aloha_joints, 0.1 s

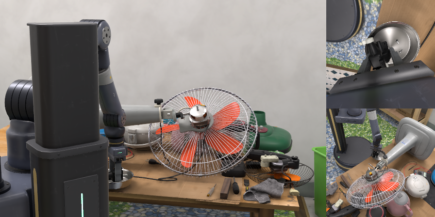R joints 57 69 81 0 30 44, 317 -392 52, 0 0 -100, 98 -19 0, 52. Torso joints 470. Camera -1120 416 683, 79 -57 -22, -58 -82 1
[0.991, 1.206, 1.420, -0.001, 0.518, 0.771, 0.47, 0.470]

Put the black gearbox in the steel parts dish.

[0.991, 1.208, 1.420, -0.001, 0.518, 0.770, 0.61, 0.470]
